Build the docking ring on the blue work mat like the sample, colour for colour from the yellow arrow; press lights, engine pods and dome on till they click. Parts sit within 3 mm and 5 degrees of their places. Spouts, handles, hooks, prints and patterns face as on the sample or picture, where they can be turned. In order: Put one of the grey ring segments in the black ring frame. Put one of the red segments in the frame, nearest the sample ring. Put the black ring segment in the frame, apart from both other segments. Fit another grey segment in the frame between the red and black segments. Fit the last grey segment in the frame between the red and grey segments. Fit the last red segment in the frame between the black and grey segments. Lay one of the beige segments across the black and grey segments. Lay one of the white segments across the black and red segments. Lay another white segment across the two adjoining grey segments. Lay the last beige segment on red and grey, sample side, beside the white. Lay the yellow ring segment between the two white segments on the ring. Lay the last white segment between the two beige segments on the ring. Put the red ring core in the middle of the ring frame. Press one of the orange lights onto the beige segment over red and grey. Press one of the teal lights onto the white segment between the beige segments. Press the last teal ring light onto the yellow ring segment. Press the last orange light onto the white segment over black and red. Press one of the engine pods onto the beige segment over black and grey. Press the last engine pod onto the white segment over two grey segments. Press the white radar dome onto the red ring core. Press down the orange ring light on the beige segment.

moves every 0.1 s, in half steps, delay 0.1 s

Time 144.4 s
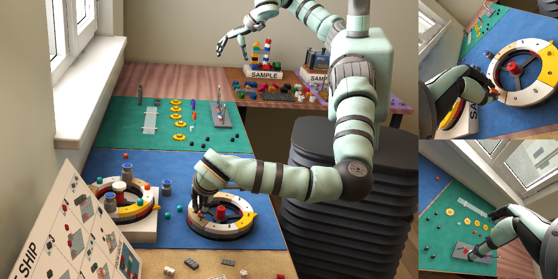C526 R531595618500600500404500527081t513490603i518589604m503590605e584547681 L511655467500600501533501406008t513472605i519450606m504452605e588612442

L504502499
hold
L502502503
L502504503
L502506499
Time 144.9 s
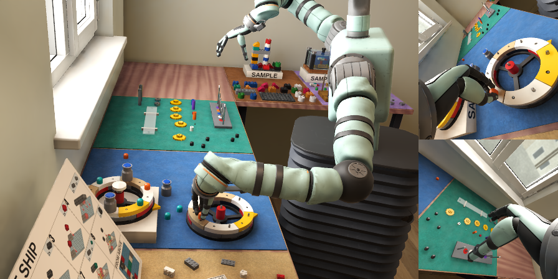C526 R531595618500600500404500526081t513490603i518589604m503590605e585547681 L511657467501600501533501406008t513472605i519450605m504452605e588612442

L502510499t502488496i499509497
L502508499m500504498
hold
hold
L502508499t502486496i498511496
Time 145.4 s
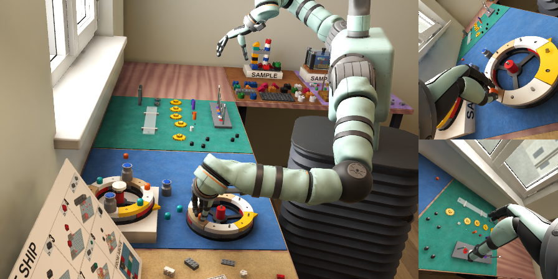C526 R531595618500600500404500527081t513490603i518589604m503590605e584547681 L511658467500600501533501406008t513472604i519450605m504452605e588613443

L502512499t503480493i498515494m500506498
L502516499t503479492
L500514497
L502516496
L502520496
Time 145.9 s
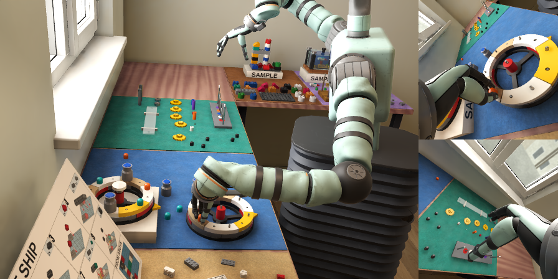C526 R532595618500600500404500526081t513490603i518589604m503590605e584547681 L511659467500600501533501406007t514471604i518450605m503453604e588614443

L502520499
L503524498
L503526498
hold
hold
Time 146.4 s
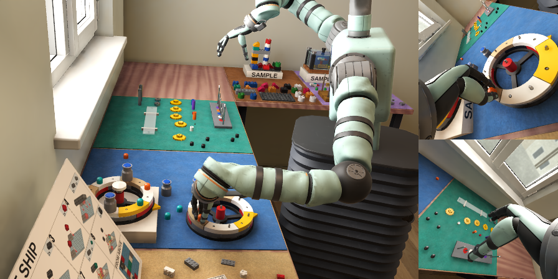C526 R532595619500600500404500527081t513490603i518589604m503590605e584547681 L511660467500600501533501406006t514471604i518450605m503454605e588614443

hold
L506518498t501489497i500507498m500502499e506516508
L508510501t500501500i500501500m500501500
L508502504i500499500m500499500
L505494504t500502500i500498500m500498500
L494480505500502500500t500502500i500497500m500497500
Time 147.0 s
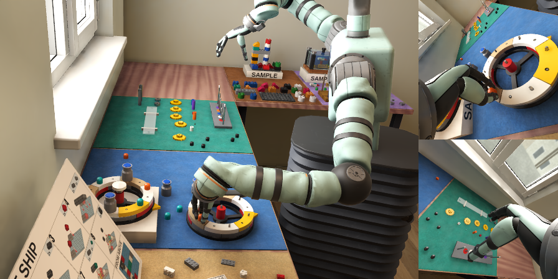C526 R531595618500600500404500527081t513490603i518589604m503590605e584547681 L511660467501600501533501406009t513472604i518450606m503453605e588615443

L479468508500508500500t500502500i500497500m500497500
L452472522498516501500t500506500i500493500m500491500
L431486535498524501500
L422498539498526501500t499504500m501494500
L427506536498524501500
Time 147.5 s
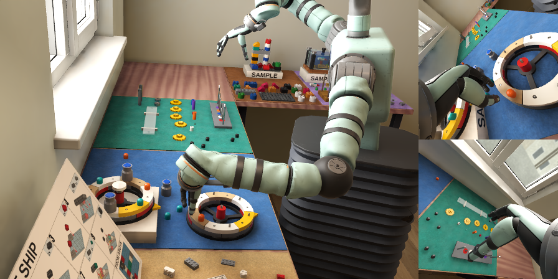C526 R531595618500600500404500527081t513490603i518589604m503590605e585547681 L501655472501600501521500402023t513479605i518443605m503444605e575612446

L452514525500518503500
L481520514500508503500m500499500
L496514505
L500502503500502500500
hold
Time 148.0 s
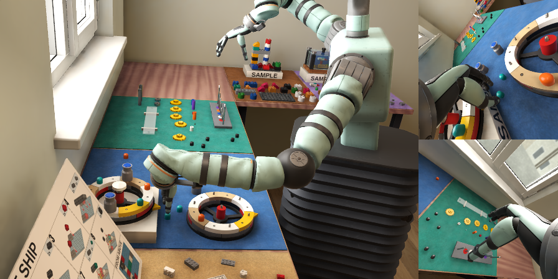C526 R531595618500600500404500526081t513490603i518589604m503590605e585547681 L489660477500600500508500400026t513480605i518441606m503442605e561614455

hold
L503498500
hold
hold
hold
hold
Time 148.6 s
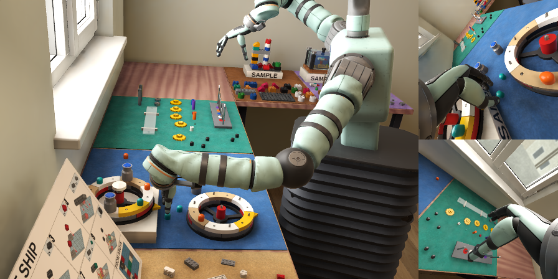C526 R531595618500600500404500527081t513490603i518589604m503590605e585547681 L489660477501600500507500400026t513480605i518441606m503441605e560614455

L502510503498498501500
L504522505t500496500i500503500m500502500
L502524503t500494500i500506500m500505500
L504522502
L504512502t500495500i500506500m500505500
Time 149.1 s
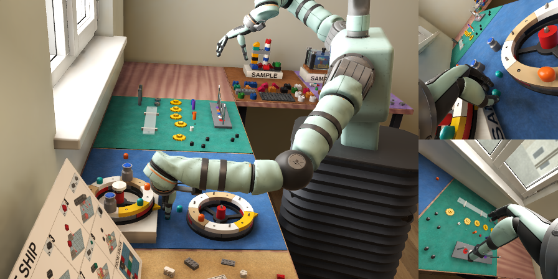C526 R531595618500600500404500527081t513490603i518589604m503590605e585547681 L489665478500600500508500400019t513476605i518445606m503444605e560616456

Lt500495500i500506500m500505500
Lt500495500i500506500m500505500
Lt500500499i500501499m500505500
Lt500500499m500505500
Lt500494499i499505499m500500499
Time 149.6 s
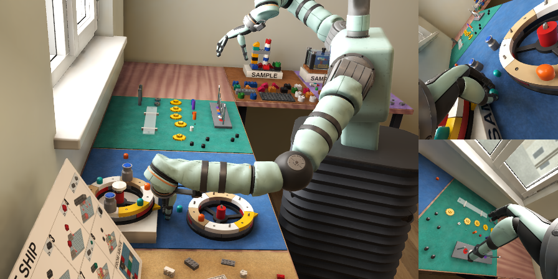C526 R531595618500600500404500527081t513490603i518589604m503590605e585547681 L490666478500600500508500400011t512474605i518450606m503451605e560617457

Lt501489498i499508499m500500499
Lt501487497i499508498m500501499
L503494500i499508497
L507480503m500503499
L515464507i500509497
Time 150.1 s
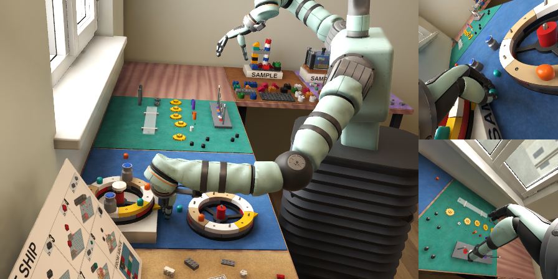C526 R531595618500600500404500527081t513490603i518589604m503590605e585547681 L490666478500600500508500400009t512472605i517451606m503450605e561616457

L533458515
L552456521t502488496
L563460526t502487496i499510497e549496469
L562470527t502486495i499510496m501504498
L545488522t502487496
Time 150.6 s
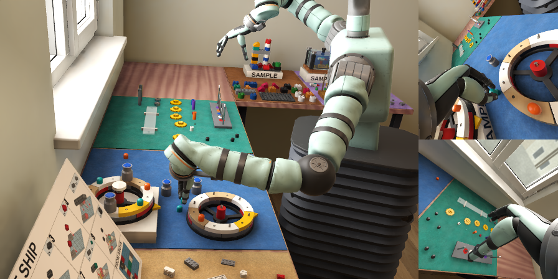C526 R531595618500600500404500526081t513490603i518589604m503590605e585547681 L501655483500600499508499400008t512471605i519451606m503451605e570614449

L527500513502502499500
L515502507
L507500503502500499500
L504498502
hold
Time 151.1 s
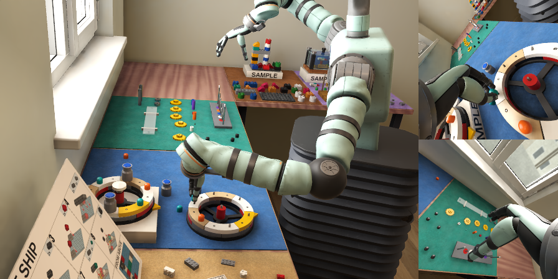C526 R531595618500600500404500527081t513490603i518589604m503590605e584547681 L506656485500600500508500400008t512472605i519451606m504451605e576614447

hold
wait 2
L503500500
L504502502501500502500
L504502502
L503504500
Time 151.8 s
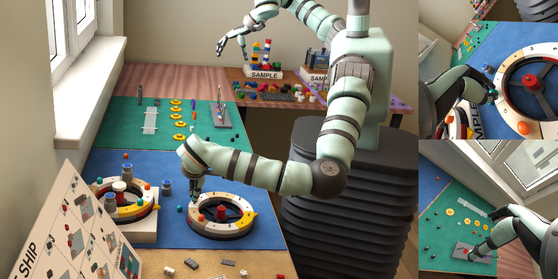C526 R531595618500600500404500527081t513490603i518589604m503590605e585547681 L507656485500600501508501400008t512472605i519451606m504451605e577615447

L500508500
L500510500
Lt503486496m500503499
hold
hold
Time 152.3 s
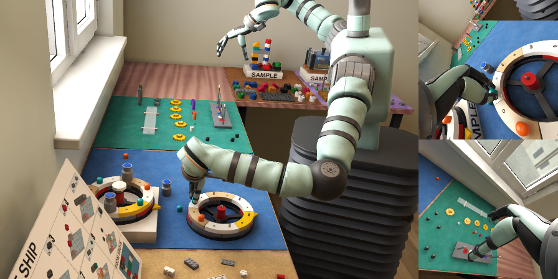C526 R531595618500600500404500526081t513490603i518589604m503590605e584547681 L507658485500600501508501400008t512472605i519452605m504451605e576616448

L502508499t504480492i498514494m500504498
L502512499t504477491i498516494m500505498
L500514500i498516493
L500514500i497516493
L502516499m500505498
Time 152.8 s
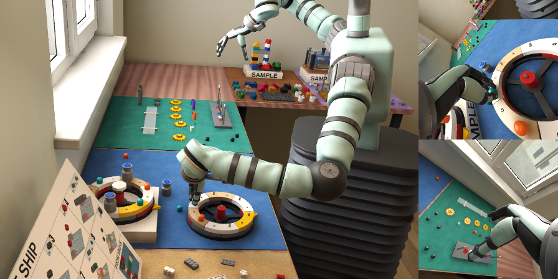C526 R531595618500600500404500526081t513490603i518589604m503590605e584547681 L507659485500600501508501400006t513471604i522453605m503452604e577616448

L503516500
L501520502t502479491i495512494
L501524502
L503524500
hold
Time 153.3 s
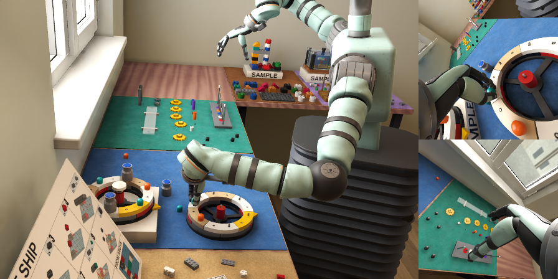C526 R532595619500600500404500526081t513490603i518589604m503590605e584547681 L507660485499600500508500400005t511469604i520453605m502450605e576617448

hold
hold
hold
L500524497
L502520499t502490497i499507498m501504499
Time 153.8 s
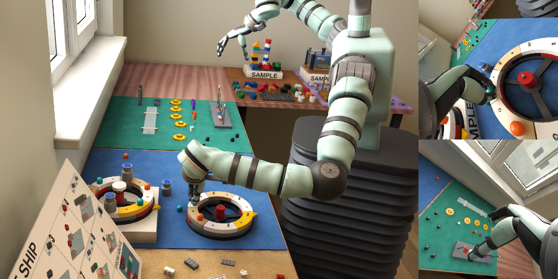C526 R532595619500600500404500527081t513490603i518589604m503590605e584548681 L507660485499600500508500400005t511469604i519453605m502450605e576617448

L506514501t500501500i500501500m500501500
L507506503i500499500m500499500
L507500503t500501500i500498500m500498500
L501490502t501501500i500497500m500497500
L492478499t501502500i500497500m500497500
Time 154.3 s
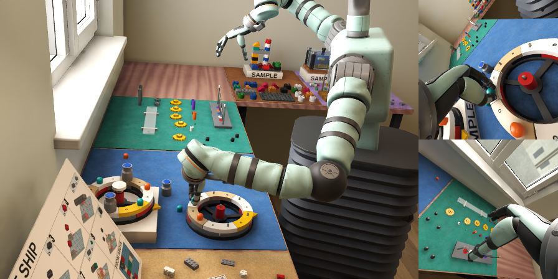C526 R531595618500600500404500527081t513490603i518589604m503590605e584547681 L507660486500600500508500400009t510471604i519452605m502448605e577617448

L476476500t501508500i500491500m500493500
L456492504t501508500i499491499m501495500
L457506506t501506500i498493500
L471512504t501502500i499498500
L485510503
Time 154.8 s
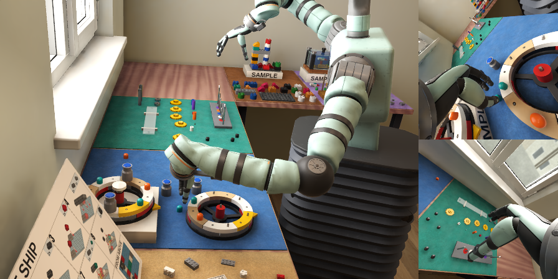C526 R531595618500600500404500527081t513490603i518589604m503590605e585547681 L499658486500600501507501400025t511479604i519441605m503442605e569615451

L497504502
L501500502
hold
hold
hold
